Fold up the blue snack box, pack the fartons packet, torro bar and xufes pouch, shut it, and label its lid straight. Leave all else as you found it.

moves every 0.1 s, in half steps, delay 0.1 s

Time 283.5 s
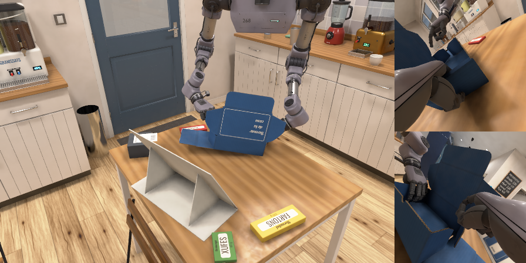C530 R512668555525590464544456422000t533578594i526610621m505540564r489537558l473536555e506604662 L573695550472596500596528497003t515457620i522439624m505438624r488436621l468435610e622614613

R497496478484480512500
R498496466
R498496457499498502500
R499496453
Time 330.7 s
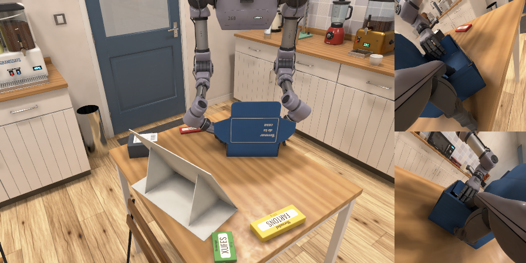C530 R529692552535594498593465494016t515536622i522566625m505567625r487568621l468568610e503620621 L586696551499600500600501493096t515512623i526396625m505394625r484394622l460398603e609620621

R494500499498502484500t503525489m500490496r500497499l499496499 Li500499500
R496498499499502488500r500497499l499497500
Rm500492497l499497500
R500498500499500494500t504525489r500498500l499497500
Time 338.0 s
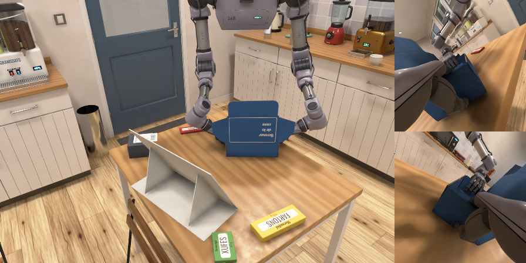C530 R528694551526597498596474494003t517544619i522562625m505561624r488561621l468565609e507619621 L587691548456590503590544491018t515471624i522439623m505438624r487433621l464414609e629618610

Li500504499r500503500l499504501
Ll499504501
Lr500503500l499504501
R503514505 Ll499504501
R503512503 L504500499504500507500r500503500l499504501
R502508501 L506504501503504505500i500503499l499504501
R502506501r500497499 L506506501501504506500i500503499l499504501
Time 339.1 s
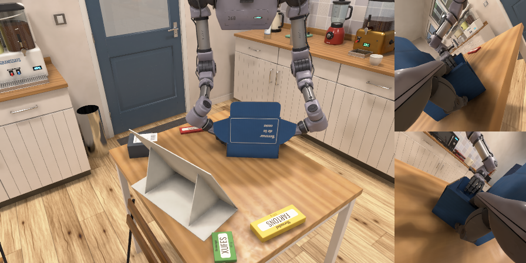C530 R528694551525597498597475494003t517543620i522562625m505561624r488561621l468565609e508619620 L589693548459591505590542487013t515467623i522439623m505440623r488439621l464416609e628618607

Lt500503500i500499500l500499500
Li500498500m500498500r500498500
Lt500501500m500499500r500498500l500499500
Lt500501500i500499500m500499500r500498500l499497500
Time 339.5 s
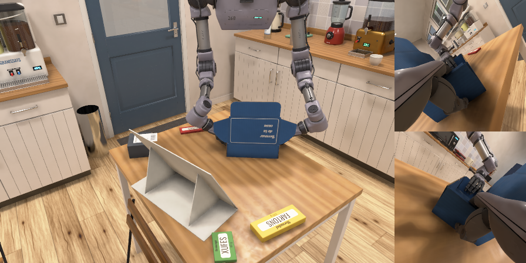C530 R528694551525597498597475494003t517544620i522562625m505561624r488561621l468565609e508619620 L588693548457590506589543486020t515471624i522436623m505437624r488437621l464415609e628618607

Lt500503500i500497500m500497499r500496500l498493499
Lt500504500i500497500m500497499r500497500
Lm500497499l500498500
Lt500501500i500499500l500502501
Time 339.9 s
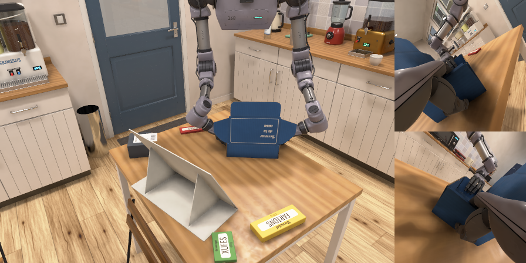C530 R528694551525597498597475494003t517544620i522562625m505561624r488561621l468565609e508619620 L588693548456590506589544486027t515475624i522433624m505433623r487433621l462407608e628618606

L502500500501500496500
L497496497499500488500t500499500m500501500l501503501
L494492493498498482500i500501500m500502500r500501500
L492490492498498482500
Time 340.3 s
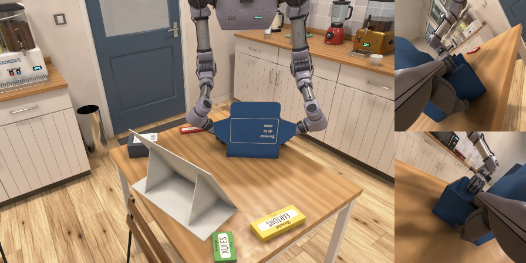C530 R528694551525597498597475494003t517544620i522562625m505561624r488561621l468565609e508619620 L588692548461592505591539486028t515475624i522432624m505432623r487432621l463411609e627618607

L492490494498500482500i500502500m500502500
L492490492497500480500m500502500
L494492493496500484500t500500501i500499502m500496502r500502500l500502500
L499496494t500503501i500500502r500504500l501503500
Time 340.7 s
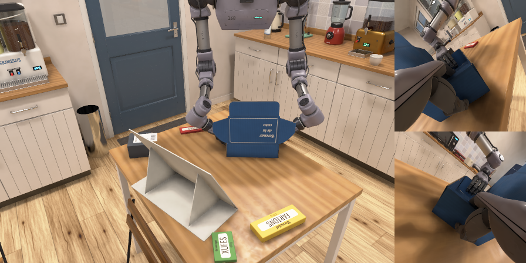C530 R528694551525597498597475494003t517544620i522562625m505561624r488561621l468565609e508619620 L587690546474596504595527486027t515475624i522433624m505433623r487433621l464413610e623619611

L504500499500500500500i500501501l500502499
L506502499i500505500r500499500
L506502499500500502500i499506500
L502500500t500499500i500501500r500501500l500501499
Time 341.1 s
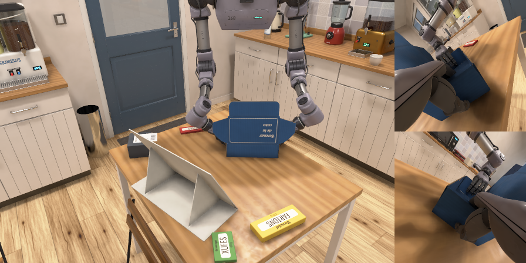C530 R528694551525597498597475494003t517544620i522562625m505561624r488561621l468565609e508619620 L587690545475597503596526486031t515477625i522434626m505429625r487434622l464417610e622619611

L502500500501500504500t501486497i500506498m500503499l501506500
L504500501502500510500t502473492i499512495m500507498r500503499l502509500
L506500499503500514500t503466486i499518493m500510497r500505499l502510500
L504498499502500516500t503472489m500507498l502510500
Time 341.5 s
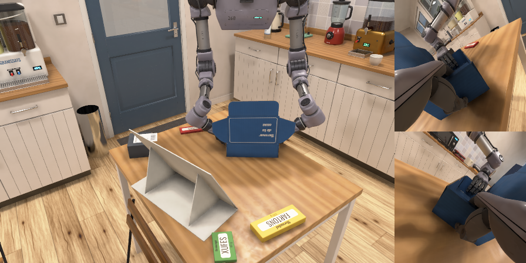C530 R528694551525597498597475494003t517544620i522562625m505561624r488561621l468565609e508619620 L588690545470595504594530486014t515466622i522441624m505433624r488435621l466424609e624619610

L498498500502500518500t503476489i499512496m500506498l500503500
L502498500503500520500t504475489i499510497r500503499l500502500
L504496499503500520500t504474488m500502500l499501500
L504496499503500522500l499501500
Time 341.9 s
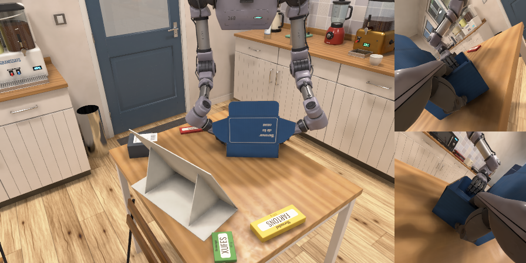C530 R528694551526597498596474494003t517544620i522562625m505561624r488561621l468565609e507619620 L588690545462592505591538487009t515466623i521443623m505441622r488440620l467428609e627618607

L504496499503500520500t504472487r500501500l499501500
hold
Lt505471487i499511496l499500500
Ll499500500
Ll498500500
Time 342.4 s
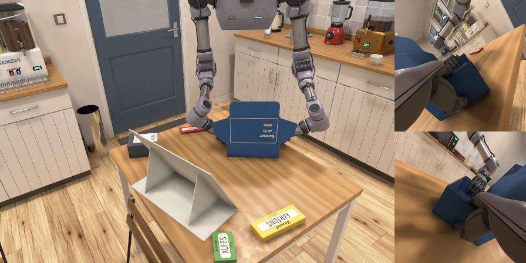C530 R529694551525597498597475494003t517544620i522562625m505562624r488561621l468565609e508619620 L588690545457590505589543487012t515468623i521442623m505440623r488440621l467427609e629618605

Lt505470487i499511496r500502500l498500500
Ll498501500
Ll498501500
Li499510497r500503499l498501500
L500496502501502506500l498501500
L499500502500502500500l498501500
L499502502501502494500r500503499l498501500
L497504503500502490500l497501500
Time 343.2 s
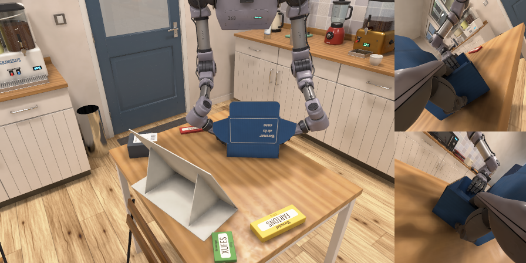C530 R529694551525597498597475494003t517544620i522562625m505561624r488561621l468565609e508619620 L589691545461592505591540487010t515466623i521443623m505441622r488441621l467428609e628618606

L494504501499502488500t505470487i499512497m500504500l497501500
R499506502 L492506502497502486500m500504499r500502499l500502500
L494510501497502488500i499512496m500504499r500503499
L494516501t505471487i499514495m500504499l500502500
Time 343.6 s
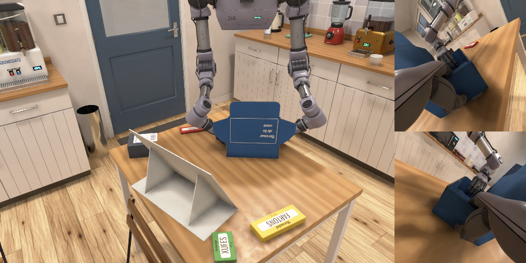C530 R528694551525597498597475494003t517544620i522562625m505561624r488561621l468565609e508619620 L589692545472596504595528485005t515463622i521444624m505442623r488442620l467429609e624619608

L494520501l500502500
L494518501
L495520503t504473488i499515494m500505498l500502500
L493524504t503472486i499517492r500502500
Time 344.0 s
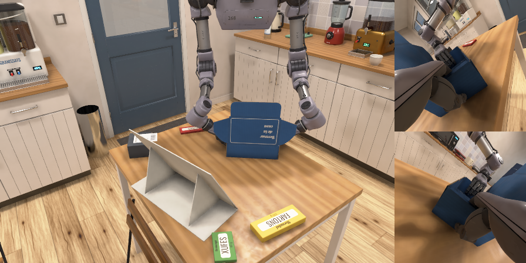C530 R528694551524597498597475494003t517543620i522562625m505561624r488561621l468565609e508619620 L589693545473596504595527484004t516461622i521443625m505442623r488442620l467431609e623619608

L493524504t503473487l500502500
hold
L493520504
L493514504
L493512504
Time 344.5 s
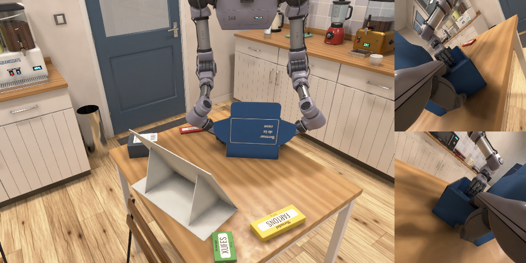C530 R528694551524597498597475494003t517543620i522562625m505561624r488561621l468565609e508619620 L589694545473596503595527484003t516460622i521443625m505442623r488441621l468432609e623619608

hold
hold
L499504502501498506500
L502498501503498512500
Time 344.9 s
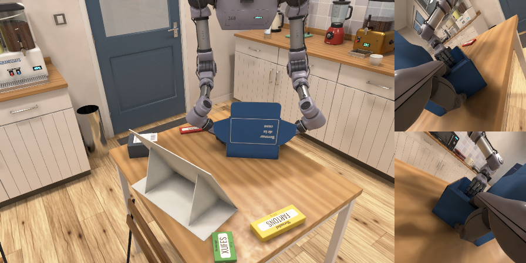C530 R528694551524597498597476494003t517543620i522562625m505561624r488561621l468565609e508619620 L589694545473596504595527484003t516461622i521443625m505442623r488441621l468432609e623619608

Rt502520490r500498500 L504496501504500516500
L506496499504500518500
L506496499503500522500
L508496500504500524500i499516494m500503498r500503499
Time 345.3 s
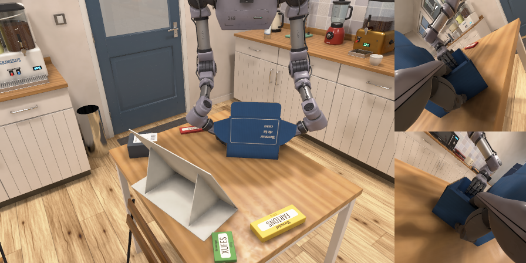C530 R529694551524597498597476494003t517544620i522562625m505561624r488561621l468565609e508619620 L589693545467594505593534485004t515463623i521444624m505443623r488442621l467432609e625619606

hold
Lt505469485i499514495m500502499
L502506501501500504500
L500512502499500496500
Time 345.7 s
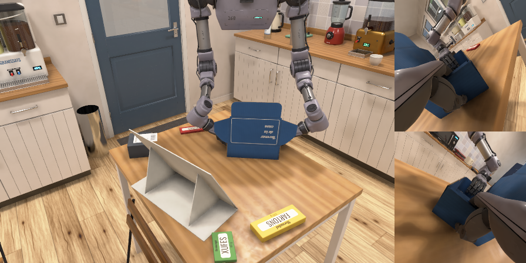C530 R529694551524597498597476494003t517544620i522562625m505561624r488561621l468565609e509619620 L589693544464593505592536486006t515464623i521444624m505443623r488443621l467432609e627618605

L499516504499502494500
L497518505501502494500
L495522505500500492500t504472487i499517493m500505498r500504499
Rt502520490r500497499 L493522506500500492500
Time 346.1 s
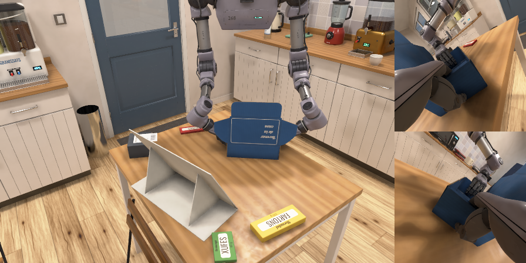C530 R529694551524597498597476494003t517544620i522562625m505561624r488561621l468565609e508619620 L590694544473596504595528485004t516461622i521443625m505441624r488441621l468432609e624619607

L493522506501500496500
L493520506
L493514506501498504500
L493510506502498508500
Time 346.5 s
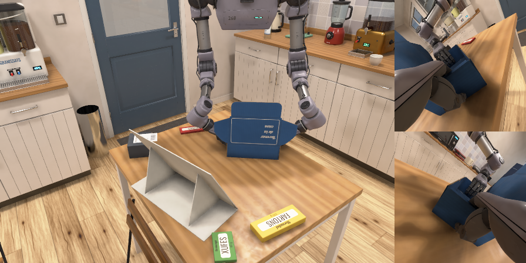C530 R529694551524597498597476494003t517544620i522562625m505561624r488561621l468565609e508619620 L590694544476597503596524484003t516460621i521442625m505441624r488441622l468432609e622619608

L493508506
hold
hold
hold
R497504503t501516493i499488496m500495498 L495506503t503480491i499514494m500504498r500504499
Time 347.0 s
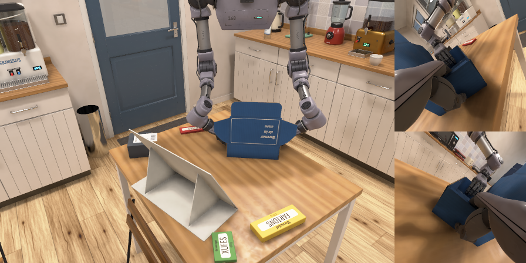C530 R529694551524597498597476494003t517544620i522562625m505561624r488561621l468565609e508619620 L590694544474596503595526485003t516460622i521443625m505441624r488441622l468432609e623619608

Rt500505498i500496499m500498499r500499500 L497504503t501493498i500505499m500501500r500501500
R499502502t500499500i500501500m500501500r500501500 L499502502t500501500i500499500m500499500r500499500l500499500
R500500502l500501500 L500498502
R500500500i500501500m500501500r500501500l500502500 L500496502i500499500m500499500r500499500l500498500
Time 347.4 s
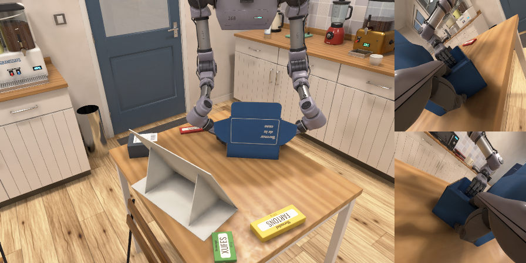C530 R529694551524597498597475494006t517542620i522563625m505562624r488561622l468565609e508619620 L590693544473596503595527485007t516462622i521441626m505440624r488440622l468432609e624619608

R500498500t500499500m500501500r500502500 L502496500t500500499i500499500m500499500r500499500
Rt500498500i500503500m500503500r500503500l499504500 L502496500500500502500t500502500i500497500m500497500r500497500l499497500
Rt499489502i501507500m500507500r499508500l499507500 Lt500508500i501491499m500493500r499492499l499494500
Rt499480503i501512500m500510500r499510500l498510500 Lt500515502i501486499m500489501r499489499l498491500
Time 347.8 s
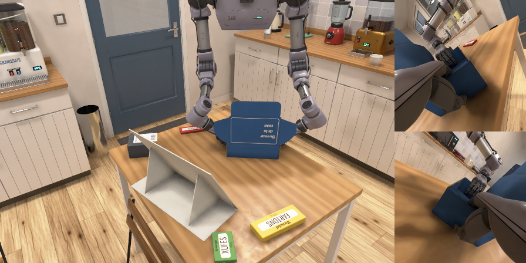C530 R529693551525597498597475494010t517540620i522566625m505564624r488564621l467568609e508619620 L590692544473596504595528485011t515464622i522439625m505438624r488438622l467430609e624619608

R500496500t499489503i500503500m500502501r500503500l500501500 L500496500t500506502i500496500m500497501r500497500l500498500
R500472500t499492502i500502500m500503501r500502500l500501500 L500472500t500505502i500498501m500497501r500498500l500498500
R502446500t499494501i500502500m500504500r500504500l499503500 L502446500t500504501i500499501m500496500r500497500l499496500
R502432500t500491501i501507500m500509500r499509500l498508500 L502432501t500509500i501493500m500491500r499492500l498492500
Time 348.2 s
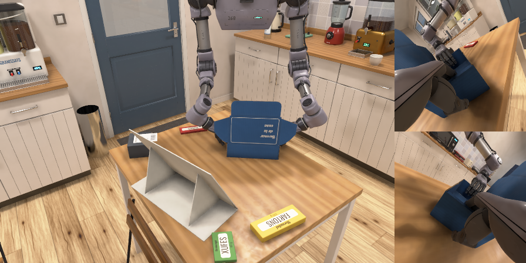C530 R529689551526597498596474494031t515525624i523572625m505570625r487570622l466573609e508619621 L590688544472596504595528485028t515474624i522431626m505432625r487432622l466424609e625619609

R500430500t500488500i501510500m500511500r499511500l498510500 L502430500t500511500i501490500m500489500r499490500l498490500
R500430500t500488500i501511500m500511500r499511500l498511500 L502430500t500512500i501489500m500488500r499489500l498491500
R500434500t500488500i501511500m500511500r499511500 L502434500t500512500i501489500m500488500r499489500l498491499
R502458500t500491500i501508500m500508500r499508500 L502458501t500511500i501490500m500489500r499489500l498492498
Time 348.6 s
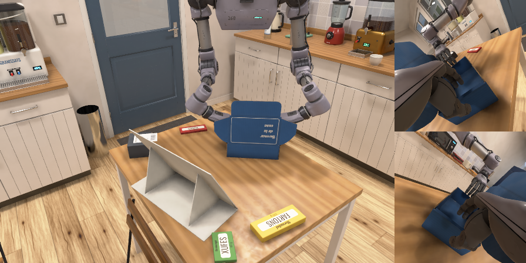C530 R529675551525597498596474494057t515512624i524584625m505583625r486583622l464586609e511619625 L590674544473596503595528485053t515486624i524420626m505418625r486420622l463412609e629618614

R500484500i500504500 L500484500m500494500
Lm500498500l500498499
Ll500501500
R498502500 L500504500t500497500i500501500m500502500r500502500
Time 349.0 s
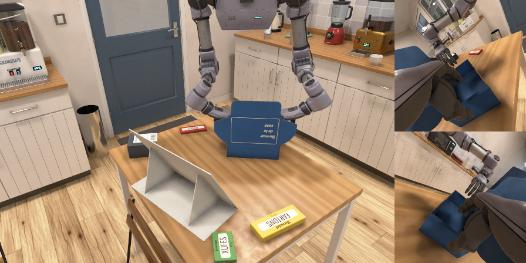C530 R529671551526597498596474494069t515505624i524589625m505589625r485589622l463588609e512619626 L590670545472596504595528485069t515495624i524412626m505410625r485411622l462406607e631618614

R488506501 L498518499t500493500i500504500m500505500r500505500l501503501
R476510504 L495536495500500502500t500490500i499508500m500508500r501509500l501506502
R468512503 L492544494t500495500i499509500m500505500r500505500l502509502
R468514503 L494546493t500496500i500504500m500505500r500505500l502509501
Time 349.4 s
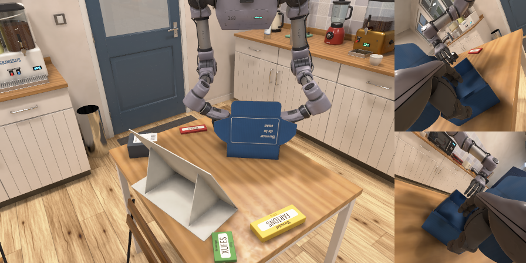C530 R526672551526597498596474494069t515505624i524589625m505589625r485589622l463588609e509620626 L590675544471596504595529485057t515488624i524417626m505416625r486417622l463411609e630618613

R472516503 L496544493500498500500t500501500i500500499m500501500r500504500
R474520502 L497544495500498502500t500493500i500503500m500503500r501506500l501506500
R482524502 L498536499t499500500i500502500m500501500r500501500l500501500
R490528502 L500530498t500497500i499505500m500505500r500503500l501503500
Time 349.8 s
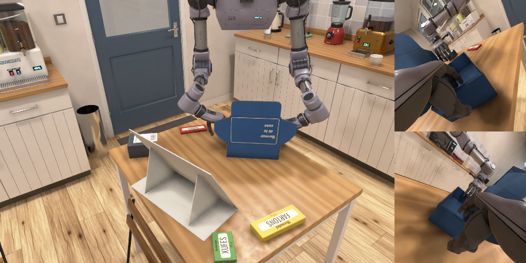C530 R520676552526597498596474494069t515505624i524589625m505589625r485589622l463588609e502620627 L589684543470595505594530486050t515485624i523421625m505419625r486422622l465420609e626619610

R498520500 L500526500500500500500t500496500i500505500m500507500r500505500l501505500
L500524500500500502500t500496500i500505500m500510500l501505500
L500524500t500496500i500505500m500505500r500505500l501505500
Rm500498501 L501522498t500496500i500505500m500505500r500504500l501505500
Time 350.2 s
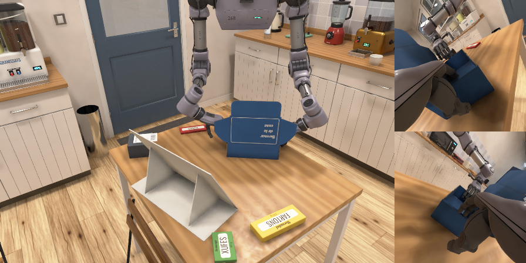C530 R519679552526596498596474494070t515505624i524589625m505591625r485589622l463588609e501620626 L588690543469595505594531486039t515481624i523426625m505428625r487427622l466425609e625619607

L500512500t500496500m500502500
Rm500497501 L500504500t500496500
Lt501490498i500505499m500503499
Rm500497501 Lt500499500i500501500m500502500r500502500l500501500
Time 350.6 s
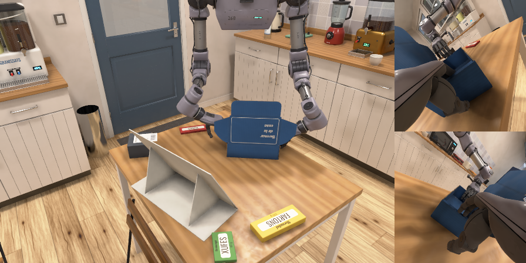C530 R520679552527596498596473494070t515505624i524589625m505591625r485589622l463588609e501620626 L589692543469595505594531486031t515477624i522431625m505431625r487430622l467429609e624619605

Lt500498500i500504500m500505500r500505500l501505500
Lt499499501i500503501
Rm500497501 Lt500497500i500504500m500505500r500505500l501505500
Lt500496500i500505500m500505500r500505500l501505500
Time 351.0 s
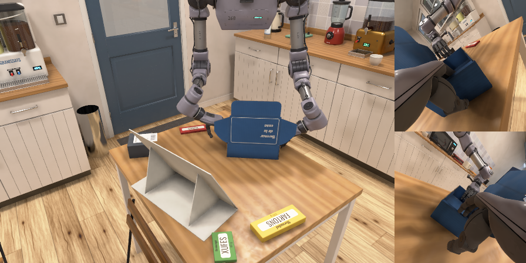C530 R520679552527596498596473494070t515505624i524589625m505590625r485589622l463588609e501620626 L589692543469595505594531486023t515473624i522435626m505435625r488435622l468433609e624619605

Rm500496501 Lt500495500i499506500m500505500r500505500l501505500
Lm500505500r500505500l501505500
Rm500496501 Lt500496500i499506500m500505500r500505500l501505500
Lt500496500i499506500m500505500r500505500l500501500
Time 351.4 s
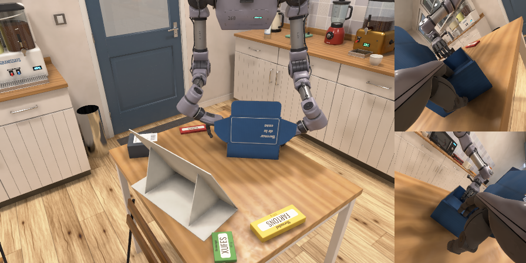C530 R520679552527596498596473494070t515505624i524589625m505590625r485589622l463588609e501620626 L589692543469595505594531486012t515468624i521441626m505441625r488440622l469439609e624619605

Lt500500499i499506500m500505500r500506500
Lt500501500m500505500r501506500l500499500
Lt501491498i500506498m500502499r500502499l500501500
Lt502476492i499511495m500504497r500504498l500502500
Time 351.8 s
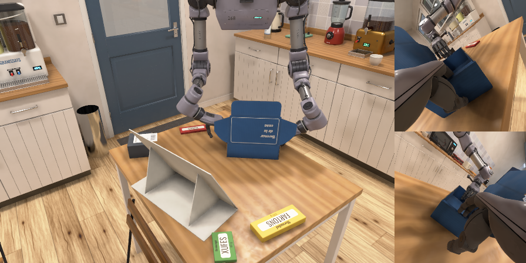C530 R519679552527596498596473494070t515505624i524589625m505590625r485589622l463588609e501620626 L588692543469595505594531486009t515470624i521446626m505446626r489446623l469439610e624619605

Rm500495501 Lt504464485i499516492m500506496r500505498l500503499
Lt505464483i499517491m500508495r500505498l500503499
Li499518492m500509496
Lr500506497l500501500
hold
Lm500509495l500501500
hold
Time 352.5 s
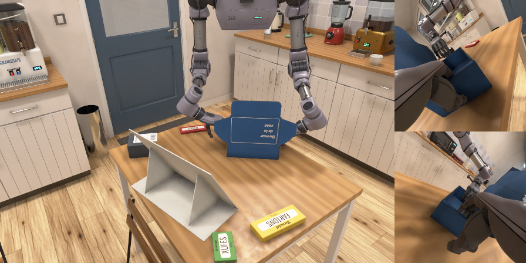C530 R520679552527596498596473495070t515505624i524589625m505589626r485589622l463588609e501620626 L589692543470595505594530486004t515465624i521447625m505446625r489445622l469440609e624619605

Rm500496500
L500506500
L500512500500500500500
L500518500500498498500
L500522500499498496500
L499526502
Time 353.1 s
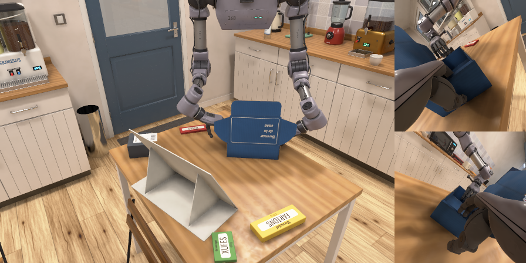C530 R520679552527596498596473494069t515505624i524589625m505589625r485589622l463588609e501620626 L589692542472596504595529486004t515465624i521446626m505446625r489445622l469440609e623619606

L499530502501500498500
L499534502i498520491r500505498
L497536503502498500500
hold
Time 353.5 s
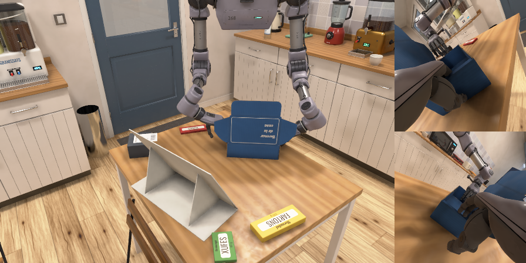C530 R520679552527596498596473495069t515505624i524589625m505589625r485589622l463588609e501620626 L589693542474597503595526485003t516462623i521445626m505444625r488444622l469440609e622619605

Rm500498501
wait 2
L497526505
L497524505t502477490i499516493m500508496r500504498
Lt501492497i500506498m500503499r500502499l500501500
Lt500501500i500499500m500499500r500499500l500499500
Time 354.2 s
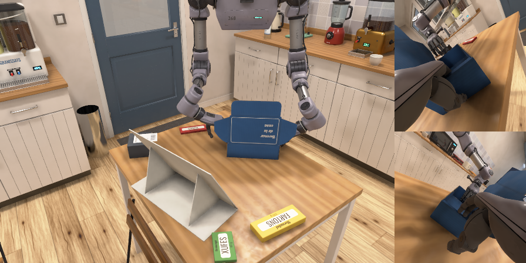C530 R520679552527596498596473495070t515505624i524589625m505589625r485589622l463588609e500620626 L589694542475597503596525484003t516462623i521445626m505444625r488443622l469440609e622619606

L497522505
Rm500497501 Lt500499500i500499500m500499500r500499500l500499500
Lt501498499i500498500m500498500r500498500
Lt501500499i500496500m500497500r500496500l500498500
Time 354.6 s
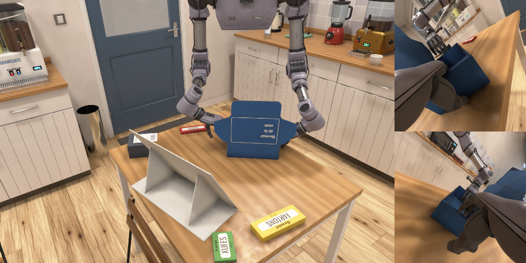C530 R520679552527596498596473495070t515505624i524589625m505590625r485589622l463588609e501620626 L588696542475597503596525485008t515466623i521444626m505443625r488442622l469437610e621619605

Lt500505500i501490500m500493500r499492500l499496500
Lt500510501i501488499m500490500r499491500l499495500
Lt500516501i501488499m500488500r499491500l498489499
Lt500522502i501490500m500488500r499490500l498489500
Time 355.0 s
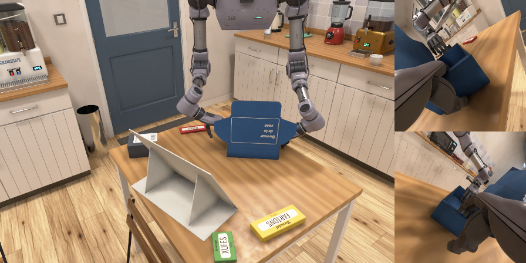C530 R520679552527596498596473494070t515505624i524589625m505590626r485589622l463588609e501620626 L588696542474597503595526485019t515468622i522433626m505435625r488434622l468432610e622619605

L503508503t500525502i501493500r499492500l498489499
Rm500496500 Lt500526502l499494500
Lt500527502l500499500
Lt499528501l501503500
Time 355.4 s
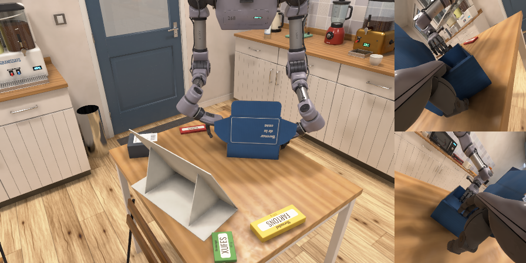C530 R519679552527596498596473494070t515505624i524589625m505590625r485589622l463588609e501620626 L587695542473596503595527486035t516475622i523425625m505425625r487425622l465420609e621619605

Lt498528501l501504500
Lt498529500
hold
Rm500495500 Lt498527500
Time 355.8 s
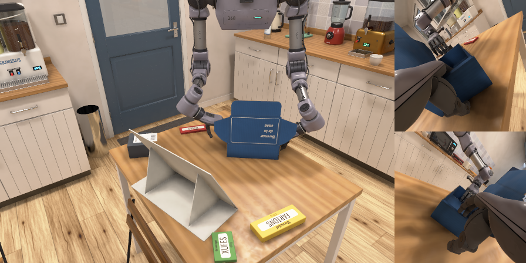C530 R519679552527596498596473494070t515505624i524589625m505590625r485589622l463588609e501620626 L587695542474596504595527486040t517480623i523425625m505425625r487425622l466424609e621619605

Lt497527500
hold
Rm500495501
hold
Lt496525499
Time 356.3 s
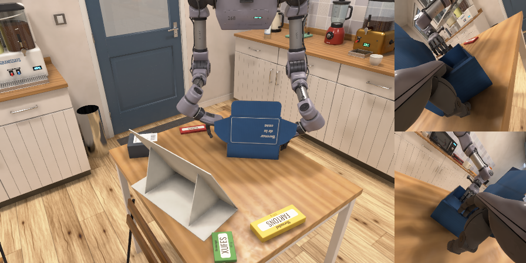C530 R519679552527596498596473495070t515505624i524589625m505590625r485589622l463588609e501620626 L587695542474597504596526486042t516482623i523425625m505425625r487425622l466424609e621619605

Lt496524499
Lt496523499
Rm500495500 Lt496522499
Lt497521499
Lt497520499
Lt497519499
Lt498517500
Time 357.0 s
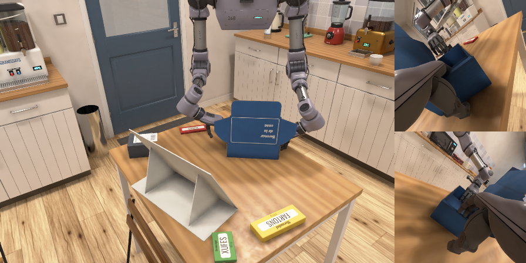C530 R520679552527596498596473495070t515505624i524589625m505590625r485589622l463588609e501620626 L588695542474597504596526486042t515482622i523425625m505425625r487425622l466424609e621619605

Lt498515500
Lt499513500
Rm500495501
Lt499513501
hold
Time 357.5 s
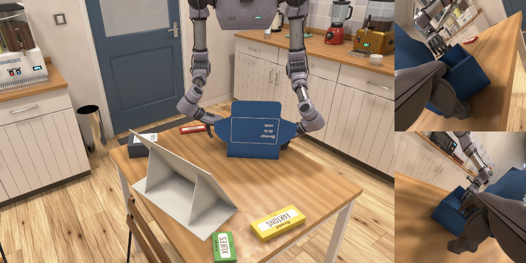C530 R520679552527596498596473495070t515505624i524589625m505589625r485589622l463588609e501620626 L588695542474597504596526486042t515482620i523425625m505425625r487425622l466424609e621619605

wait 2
Lt499513501
Rm500495500 Lt499512501
hold
Lt500512502
hold
Lt500511502
hold
Rm500496500
Lt500511502
Lt500510502
hold
Rm500496501 Lt500510502
hold
Lt500510502
L501502504
L498488500t500514502i500497500m500497500r500497500l499497500
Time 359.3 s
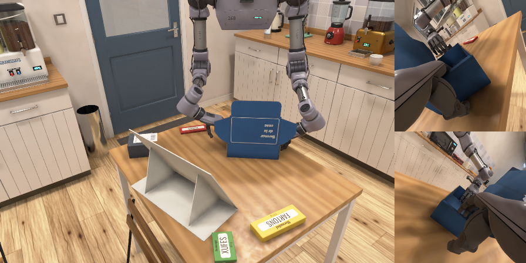C530 R520679552527596498596473495070t515505624i524589625m505589625r485589622l463588609e501620626 L588695542474597503596526486039t516479621i523425625m505425625r487425622l466424609e622619605

R500494502 L498456499t500518501i501494500m500493500r499493500l499494500
R500474502 L499420496t500514501i501491500m500490500r499490500l498491500
R500458500m500499500 L500398500t499507501i501489500m500489500r499489500l498492501
R500452500m500503499 L502392501t499505501i501489500m500489500r499489500l499493500
